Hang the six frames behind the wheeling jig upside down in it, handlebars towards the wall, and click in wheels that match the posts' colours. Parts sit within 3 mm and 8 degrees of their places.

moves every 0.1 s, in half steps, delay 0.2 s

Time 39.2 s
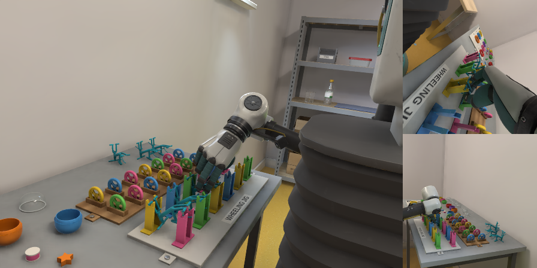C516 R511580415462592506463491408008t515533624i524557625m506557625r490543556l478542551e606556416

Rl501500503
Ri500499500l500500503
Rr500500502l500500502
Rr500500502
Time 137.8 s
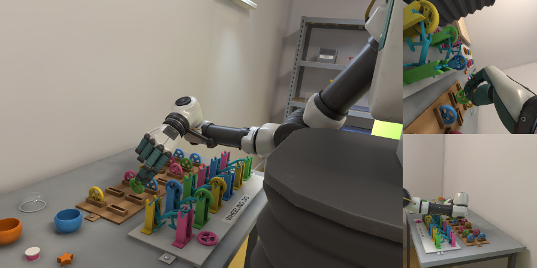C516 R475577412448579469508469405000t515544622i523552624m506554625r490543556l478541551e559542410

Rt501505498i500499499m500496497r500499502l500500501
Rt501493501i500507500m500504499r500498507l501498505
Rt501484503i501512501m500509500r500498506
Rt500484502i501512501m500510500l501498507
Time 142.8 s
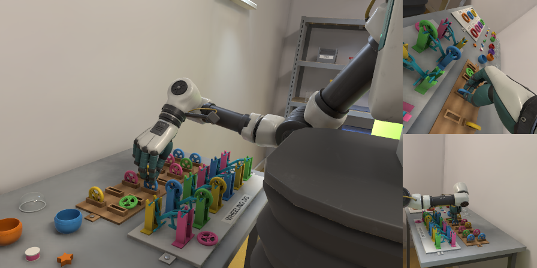C516 R478581425488599506455500411004t515535625i524555626m507554626r490540566l478539560e560541413

Rt502520493i498492497m499491496l501500497
Rm499490495r500500497l501500497
Rt502518493r500500497
Rr500500497l501500498
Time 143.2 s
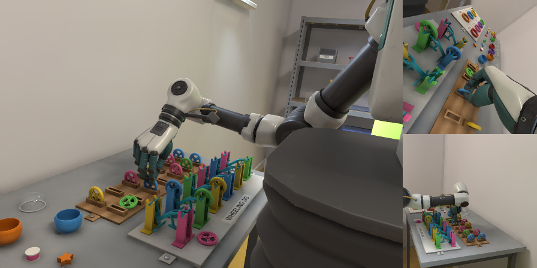C516 R478581425488599506455500411002t515538624i523555625m506555626r490540563l479539558e560541413

Rr500500497l500500498
R500480498
R500452498r500501497l500500498
R502422498
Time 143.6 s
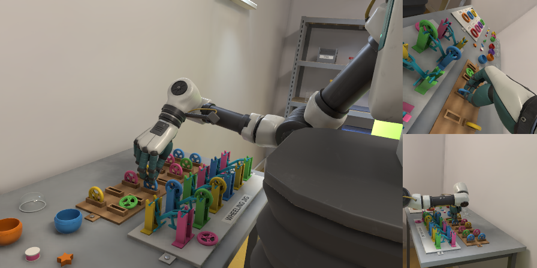C516 R478581425488599506455500411002t515538624i523555625m506555626r491540560l480539555e560541413

R509406498
R529408500498500498500i498491496r499501499l500501499
R559426503495500495500
R585452505493500494500
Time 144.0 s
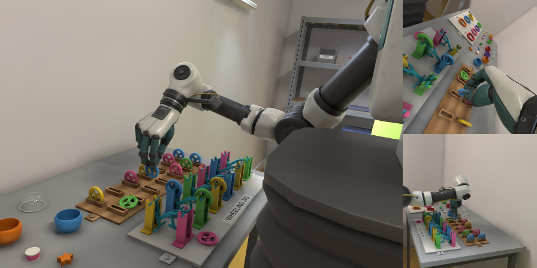C516 R478569425488599506455500411002t515538624i523555626m506554626r491541558l479539553e560539416

R599478506493500494500r500501499l500501499
R605492505493500494500
R607498505492500492500
R605498505492498492500
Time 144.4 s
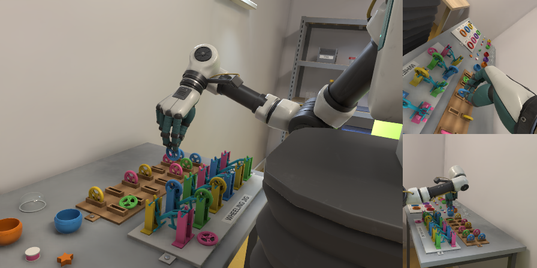C516 R493559426490599503455498411002t515538624i523555625m506554626r490542557l479540552e572537422

R603498507492498492500
R595496507493500494500
R579496505495500495500
R553498502497500497500
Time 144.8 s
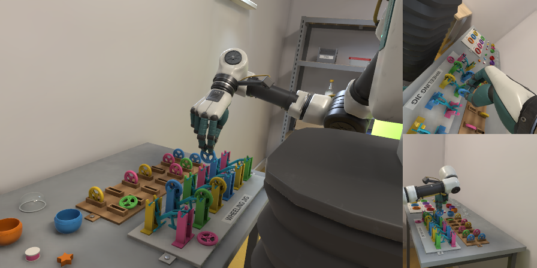C516 R511559427494600498455496411002t515538624i523555625m506554626r490542556l478541551e594530429

R527498500t501517493r500501499l500501500
R509498498
R500498498
R500498498498500498500
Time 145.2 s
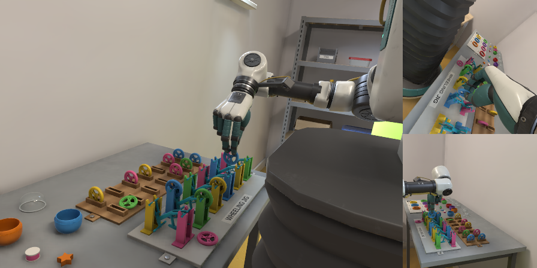C516 R526559428497600495455494411002t515538624i523555625m506554626r490542556l478541551e608519434

hold
hold
hold
hold
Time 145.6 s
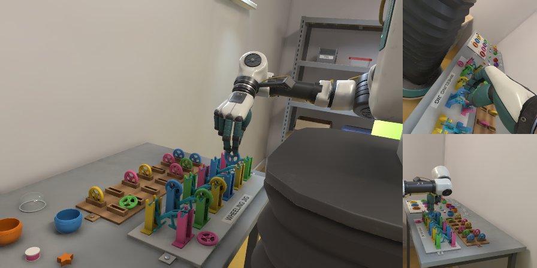C516 R526559428498600494455494411002t514538624i523555625m506554626r490543556l478542551e608519434

hold
R496498499
hold
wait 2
R500518500500498502500t501519493i499490496m500489495
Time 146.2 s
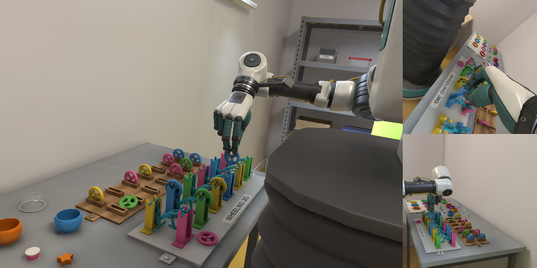C516 R526559428498600494455494411002t514538624i523555625m506554626r490543556l478542551e608520434

R500538502499496504500t501520492i499489496m500488494
R500544500t501521492
R500534498
R500532498i497491496
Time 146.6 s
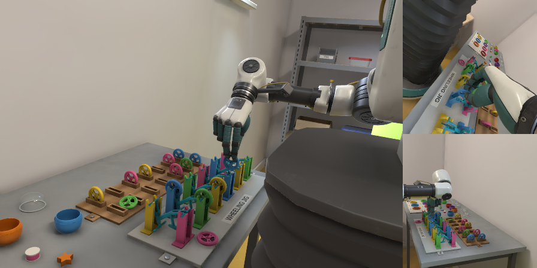C516 R526564429496600494456493410001t514538624i524554625m507554626r490543556l478542551e607522432

R500532498
R498530498t502521491
R498524500
R498520500
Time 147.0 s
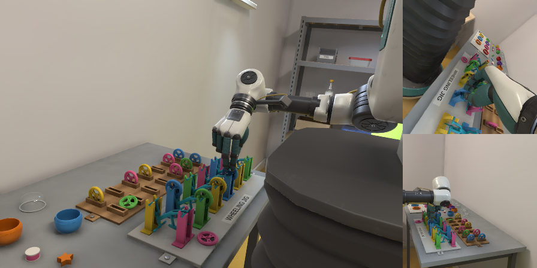C516 R526571429496600494457493410001t514538624i523554625m508554626r490543556l478542551e607526429

R500524500
R500524500t503521491i498490496
R500522502500500498500
R500512502
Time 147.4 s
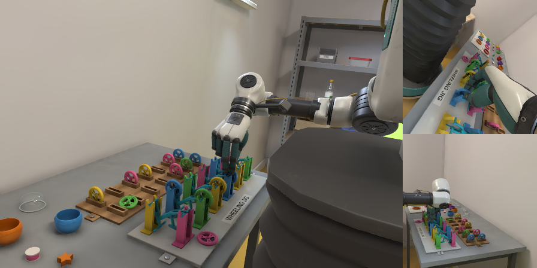C516 R526572428495600494457492410001t515538623i523554625m508554625r490543556l478542551e606527428

R500498500
R500486500
R500476500
R498476498
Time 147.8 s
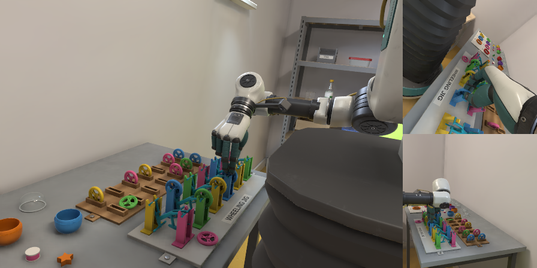C516 R526572428496600494457493410001t515538623i523555625m508554625r490543556l478542551e606527428

hold
hold
hold
hold
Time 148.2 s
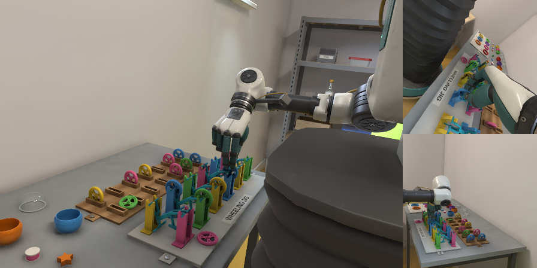C516 R526569429496600494457493410001t515538623i523555625m508554625r490543556l478542551e606525430

R500498500
hold
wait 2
R498508498
R498518498t502516494i499492497m498491495
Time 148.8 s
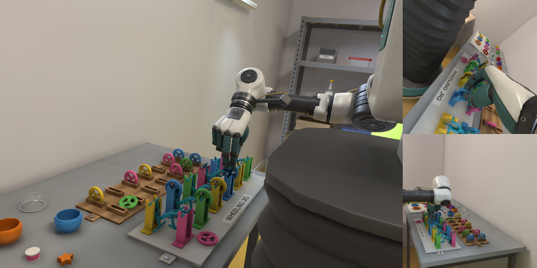C516 R526569429496600494457493410001t515538623i523555625m508554626r490543556l478542551e606525430

Rt501506498i500497499m499497498
R500504498t500499500i500501500m500501500
R500500498t500497500i500503500m501503500
Rt500495500i500505500m501505500
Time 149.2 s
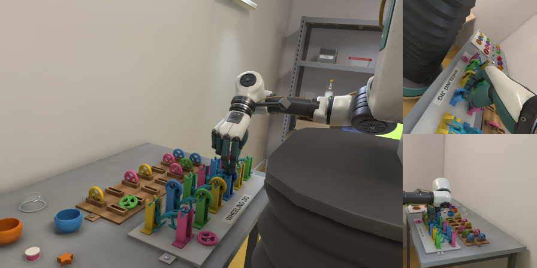C516 R526571429496600494457493410002t515538623i524555625m507554625r490543556l478542551e606527429

Rt500494500i500507500m500509499r500498504l501498502
Rt500496501i500505500m499506500r500499504l500499503
Rr500498507l501498506
Rm499500500
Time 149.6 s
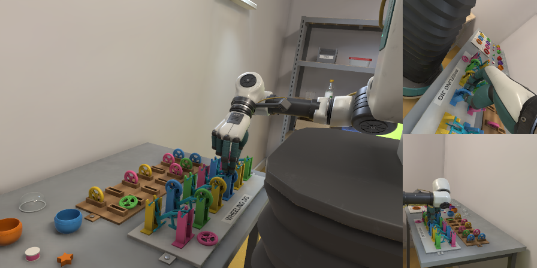C516 R526572429496600494457493410010t515533624i524559625m508559625r490543556l478542551e606527428

Rr500500504l500500503
Rr500500502l500500502
Rr500500502l500500502
hold
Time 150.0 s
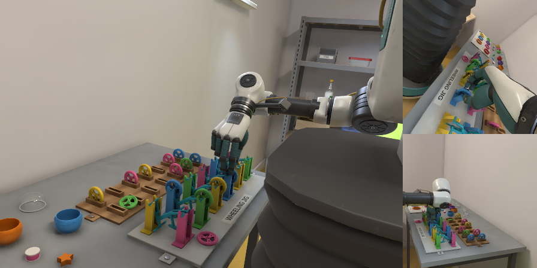C516 R526572429496600494457493410017t515530624i524562625m507563625r490540563l479539557e606527428

Rr500500502
R493482503
R481458510502500502500
R457448525505500503500
R433464542507502506500
R414488555509502506500
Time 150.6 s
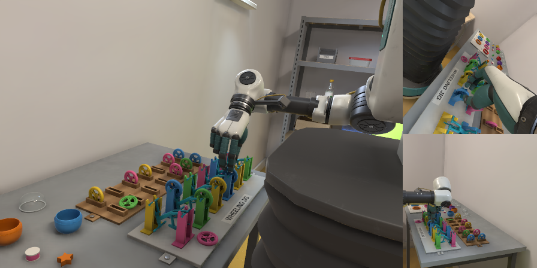C516 R525569430496600494457493410017t515530625i524562625m507563625r490541566l478539559e605526430

R407504559511502507500
R407514559511502507500
R412524556511502507500
R422530548509502506500
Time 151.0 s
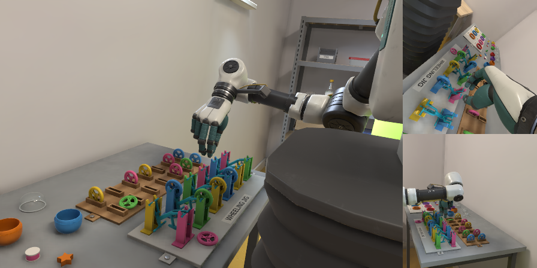C516 R510565440492600499456496410017t515530625i524563625m507563625r490541566l478539559e588530430

R438530539509502506500
R459522526
R480512514
R493502505
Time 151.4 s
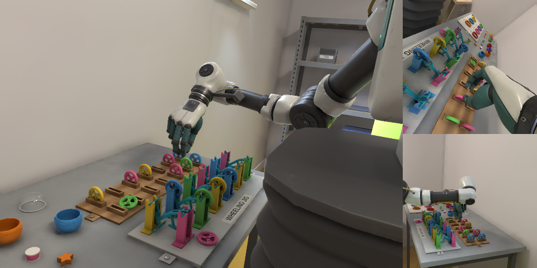C516 R494571450488599504455498411017t515530625i524563625m507563625r490541566l478539559e570531429

R498498500
R500498498502500500500
hold
hold
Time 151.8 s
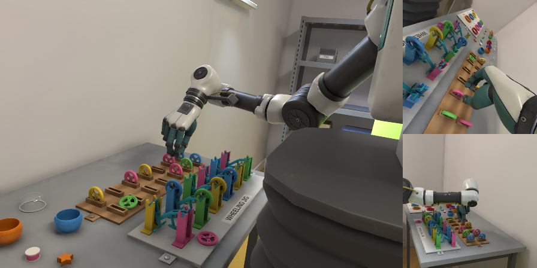C516 R491573452488599506455499411017t515530625i524563625m507563625r490541566l478539559e567530428

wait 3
R501494496
R503494497
hold
hold
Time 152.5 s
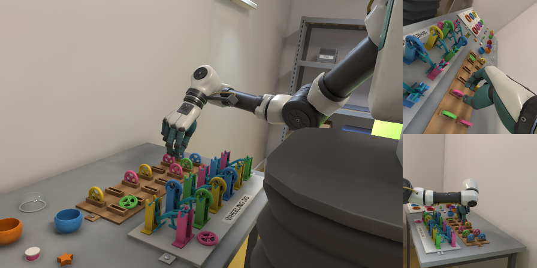C516 R491573452488599506455500411017t515530625i524563625m507563625r490541566l478539559e567530428

hold
R501514496
R499530496t500506500i500496500m500495500
R499540496
R500536498i500496500
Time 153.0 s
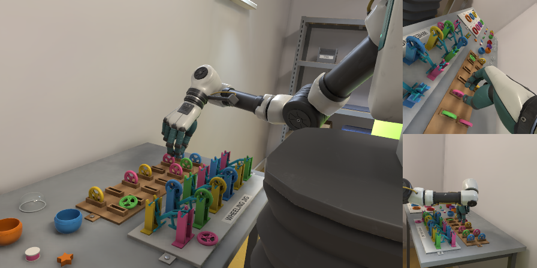C516 R491573452488599506455500411017t515530625i524563625m507563625r490541566l478539559e567530428

R500522498t500505500i500496500m500495500
Rt500505500i500496500m500495500
Rt500505500i500495500m500495500
Rt500505498i500499499m499499499
